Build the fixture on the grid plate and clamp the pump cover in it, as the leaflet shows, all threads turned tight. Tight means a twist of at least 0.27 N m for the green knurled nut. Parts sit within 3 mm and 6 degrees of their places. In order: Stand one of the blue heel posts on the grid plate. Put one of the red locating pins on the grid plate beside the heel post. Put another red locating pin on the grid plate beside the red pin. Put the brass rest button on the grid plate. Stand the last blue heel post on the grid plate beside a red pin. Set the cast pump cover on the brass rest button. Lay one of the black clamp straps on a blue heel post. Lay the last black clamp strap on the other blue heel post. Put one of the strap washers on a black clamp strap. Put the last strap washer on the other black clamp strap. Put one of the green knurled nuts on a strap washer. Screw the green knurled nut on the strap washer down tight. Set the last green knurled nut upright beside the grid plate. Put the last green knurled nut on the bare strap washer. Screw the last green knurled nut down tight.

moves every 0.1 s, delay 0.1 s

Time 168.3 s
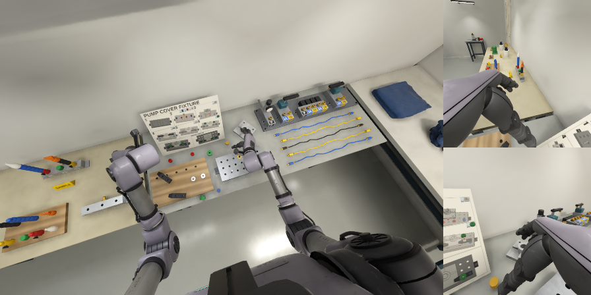C569 R524694339455577545550480584096t515488623i526605624m505606625r484606622l460602603e573651225 L405646303478580555593500537096t515512623i526395624m505394625r484394622l460398603e451648214

hold
R501494497501500500500
R503484492504499500500
R507475483506497499500
R510469474507496498500
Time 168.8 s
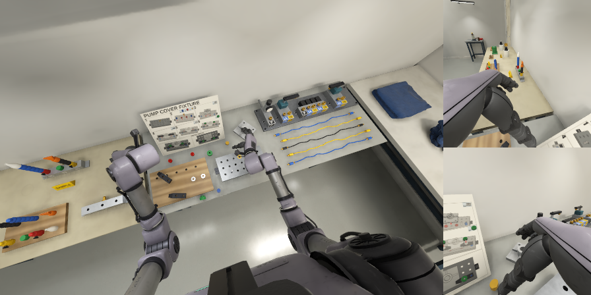C569 R525689337454575548549476584096t515488623i526605624m505606625r484606622l460602603e575651223 L405646303478580555593500537096t515512623i526395624m505394625r484394622l460398603e451648214

R512470466506496498500
R512475458505495498500
R511480454503495498500
R509483451501494497500
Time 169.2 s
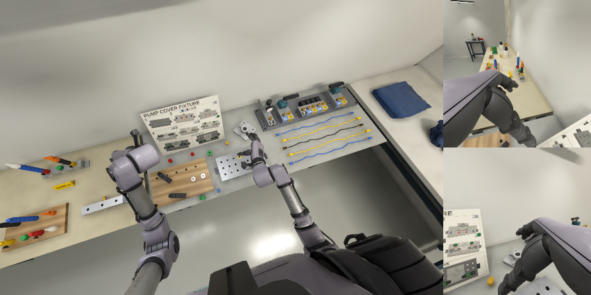C569 R529678324454573551543469584096t515488623i526605624m505606625r484606622l460602603e585647209 L405646303478580555593500537096t515512623i526395624m505394625r484394622l460398603e451648214

R507485452500494497500
R506485453499494498500
R504487459499495499500
R503490470499496499500
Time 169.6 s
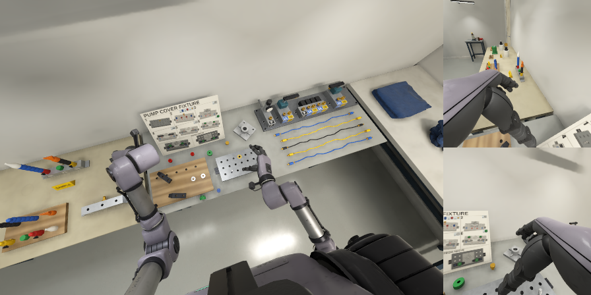C569 R533670300453575546534467588096t515488623i526605624m505606625r484606622l460602603e597638193 L405646303478580555593500537096t515512623i526395624m505394625r484394622l460398603e451648214

R501494482
hold
hold
hold
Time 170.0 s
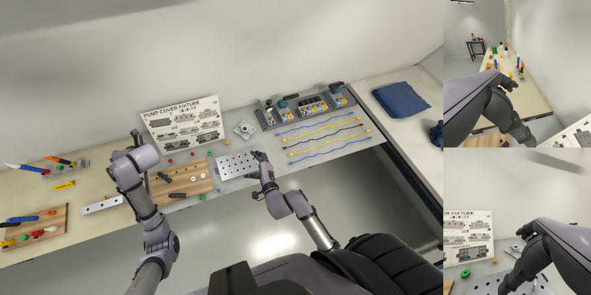C569 R534668294452575545532467589096t515488623i526605624m505606625r484606622l460602603e601633186 L405646303478580555593500537096t515512623i526395624m505394625r484394622l460398603e451648214

R500500500
L499500500
L496498501501499502500
L491495501502498505500
L486492502504498508500
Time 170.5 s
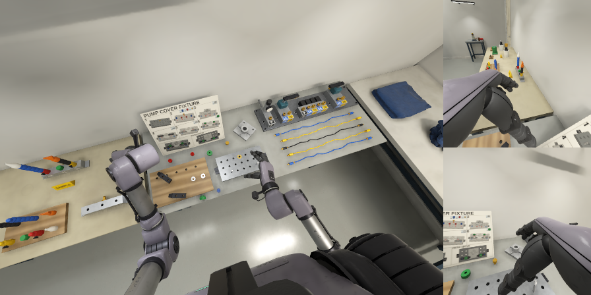C569 R534668294452575545532467589096t515488623i526605624m505606625r484606622l460602603e601633187 L404645303477580556593501537096t515512623i526395624m505394625r484394622l460398603e451648214

L481489502505497512500
L477485503506497515500
L474480504507497518500
L472474503508498522500
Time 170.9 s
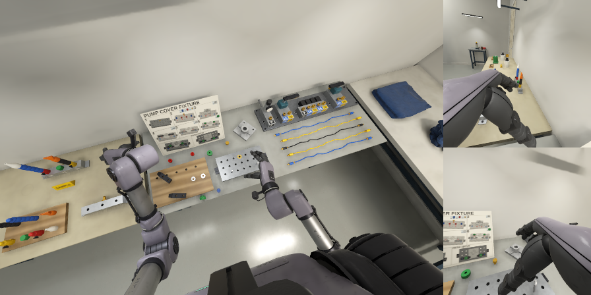C569 R534668294452575545532467589096t515488623i526605624m505606625r484606622l460602603e601633187 L396640304462571560590513541096t515512623i526395624m505394625r484394622l460398603e450648213

L473469504508499525500
L476466504508501528500
L480461506508503531500
L487460508506506532500
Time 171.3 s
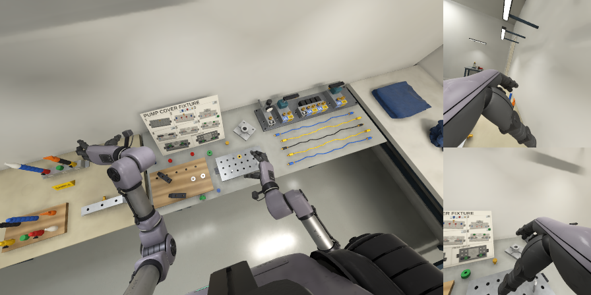C569 R534668294452575545532467589096t515488623i526605624m505606625r484606622l460602603e601633187 L383626306441546566580539545096t515512623i526395624m505394625r484394622l460398603e448649211

L496460511503509533500
L504463514501512535500
L513470518498515535500
L522478522494518533500
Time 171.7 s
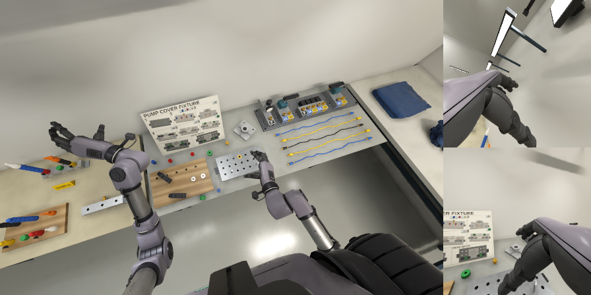C569 R534668294452575545532467589096t515488623i526605624m505606625r484606622l460602603e601633187 L381608311436512576558572538096t515512623i526395624m505394625r484394622l460398603e446649209

L528488525490521531500
L532501527487524527500
L532516526482524522500
L530530524477523519500e494500497
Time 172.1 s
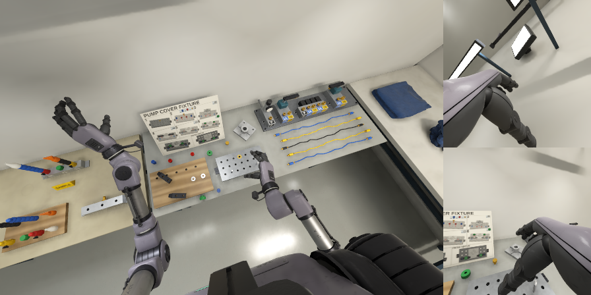C569 R534668294452575545532467589096t515488623i526605624m505606625r484606622l460602603e601633187 L393602322459499591527595513096t515512623i526395624m505394625r484394622l460398603e443649207

L525542519472521516500e496500498
L518553513467517511500
L508560504465513508500
L499565496463508505500
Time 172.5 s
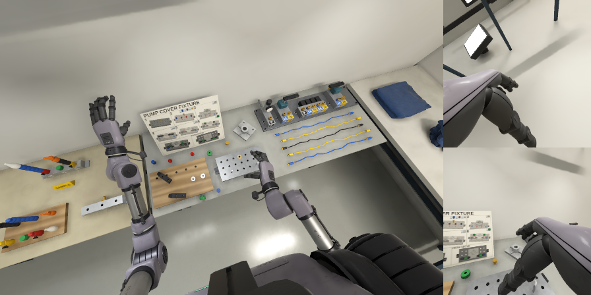C568 R533667296453575545533467589096t515488623i526605624m505606625r484606622l460602603e599632188 L403616335484525596505597476096t515512623i526395624m505394625r484394622l460398603e440648210

L491563487463503504500
L486561479463498502500
L481554472465494501500
L478547468468491501500
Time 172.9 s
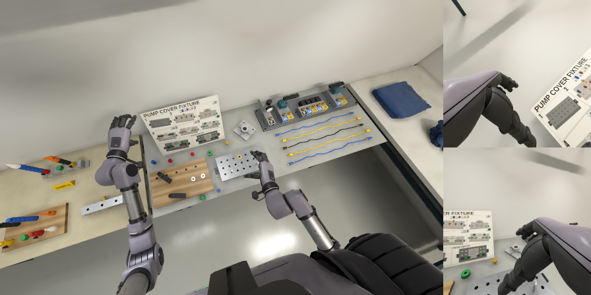C569 R534668294452575545532467589096t515488623i526605624m505606625r484606622l460602603e601633187 L401649325487574565495565425096t515512623i526395624m505394625r484394622l460398603e438649204

L476539466471488501500
L477532465474487501500
L479524465478487501500
L482518468481487502500
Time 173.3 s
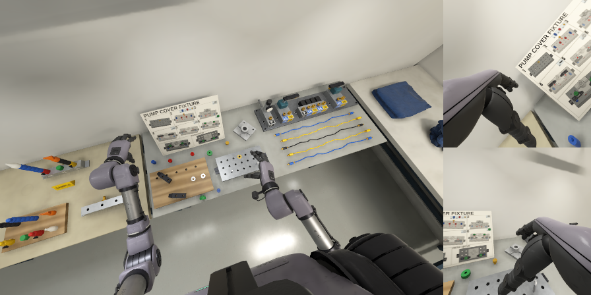C569 R534668294452575545532467589096t515488623i526605624m505606625r484606622l460602603e601633187 L391668309480595525510528404096t515512623i526395624m505394625r484394622l460398603e437648203

L485513472484488502500
L489509478488490501500
L491506483491493501500
L495503489494496501500
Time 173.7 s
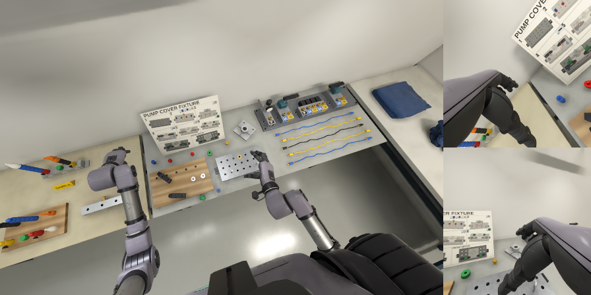C569 R534668294452575545531467589096t515488623i526605624m505606625r484606622l460602603e601633187 L385673296476597501525507403096t515512623i526395624m505394625r484394622l460398603e436648203

L498501496497498501500
hold
hold
hold
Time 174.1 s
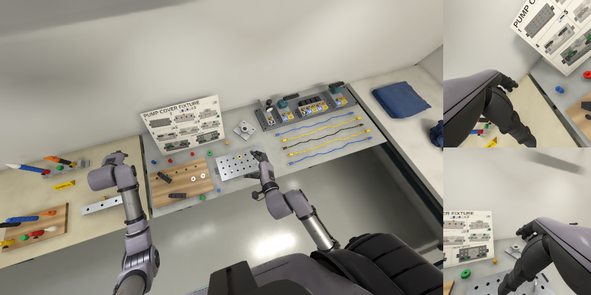C569 R534668294452575545532467589096t515488623i526605624m505606625r484606622l460602603e601633187 L383675292475597492531500405096t515512623i526395624m505394625r484394622l460398603e436648203

hold
Lr501508501l500502501
Lr503538496l504520506
Lr505563470l511551497
Lr504554450l512561470
Lr502529453l508542452
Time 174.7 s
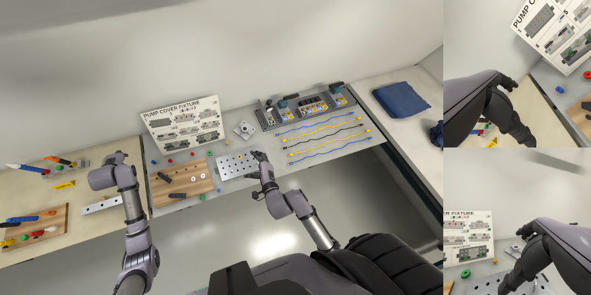C569 R534668294452575545532467589096t515488623i526605624m505606625r484606622l460602603e601633187 L383675292475597492531500405096t515512623i526395624m505394625r487433616l465421609e436648203

Lr500505472l503515462
Lr500500491
Lr500499495l500500495
L502504502500502500500t500497501i500503501m500503500l500499497
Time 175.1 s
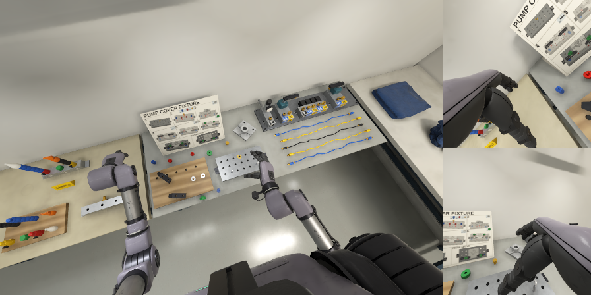C569 R534668294452575545532467589096t515488623i526605624m505606625r484606622l460602603e601633187 L383675292475597492531500405096t515512623i526395624m505394625r489460568l473463563e436648203

L506512507500506501500t500493501i499507501m500507500
L510522513500511503500t500490501i499510501m500510500
L514530518500515504500t500489501i499510500m500511500
L516535520500518504500t500490500i499510500m500511500
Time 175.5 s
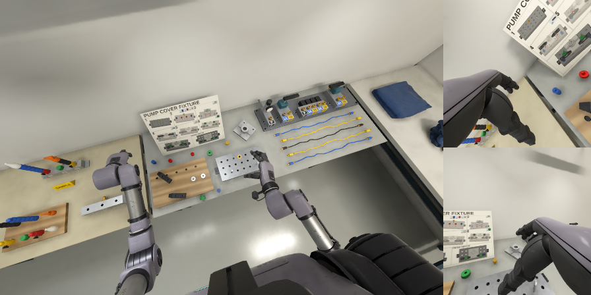C569 R534668294452575545532467589096t515488623i526605624m505606625r484606622l460602603e601633187 L385680295473596494522500402089t515506624i525402626m505400625r489460566l473462560e438648204

L517535521501519504500t500489500i499510500m500511500
L517536522501519504500t500489500i499510500m500511500
L517536522500518504500t500489500i499510500m500511500
L514535518500515504500t500489500i499511500m500511500
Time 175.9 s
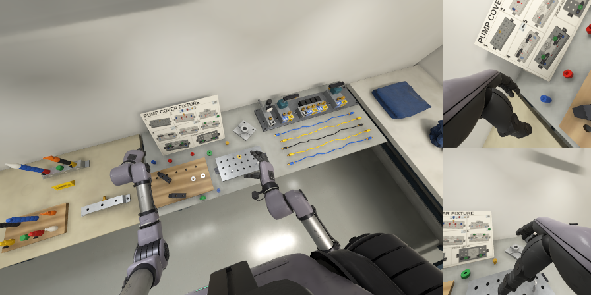C569 R534668294452575545532467589096t515488623i526605624m505606625r484606622l460602603e601633186 L392695304466594502495501400063t515493625i524415626m505414625r489460566l473462560e443648209

L508529510501510502500t500490500i499511500m500511500
L503520504501505501500t500492500i500505500m500505500
L500509501t500498500i500504500m500504500
L501502500500500500500t500497500m500502500
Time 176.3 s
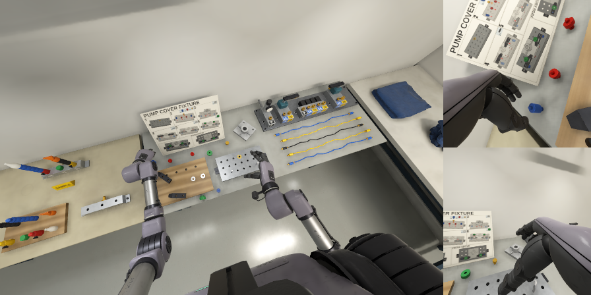C569 R534668294452575545532467589096t515488623i526605624m505606625r484606622l460602603e601633187 L395707310463593508479500402039t515481625i523427626m505427625r489460566l473462560e444647214

Lt500495499i500505499m500504499l500500499
Lt500499500i500501500m500501500
Lt500499500
Lt500501500
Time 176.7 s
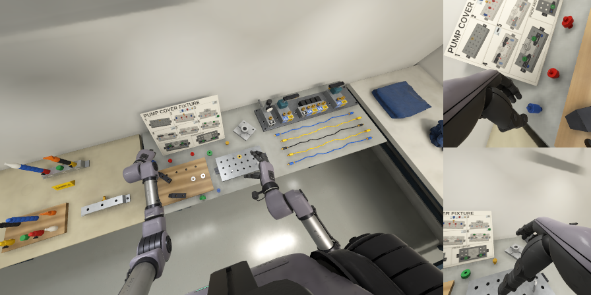C569 R534668294452575545532467589096t515488623i526605624m505606625r484606622l460602603e601633187 L396708310463593508479500402033t515477624i523429626m505429625r489460566l473462559e444647214

Ll500500501
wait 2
L500507501
L499514501
L500516500
L500516500t500499500i500503500m500502500
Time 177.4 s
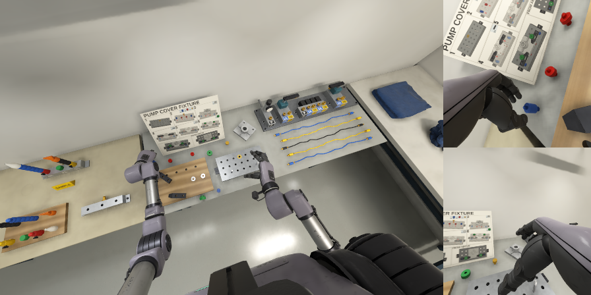C569 R534668294452575545532467589096t515488623i526605624m505606625r484606622l460602603e601633187 L396712310464593508479500402034t515478624i523429626m505429625r489460566l473462560e444647215

L500515500t500496500i499506500m500505500
L500512500i499506500
L500507500t500496500i499507499m500505500
Lt500496500i499507499m500505500
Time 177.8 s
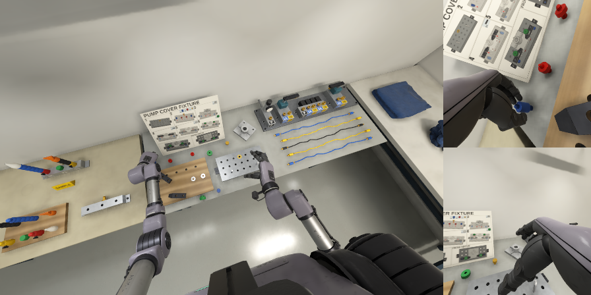C569 R534668294452575545532467589096t515488623i526605624m505606625r484606622l460602603e601633187 L396717310464593508479500402025t515474624i522435626m505433625r489460566l473462560e444646217

Lm500505500
Lt500496500i500504500m500505500
Lt500501500i500499500m500505500
Lm500505500
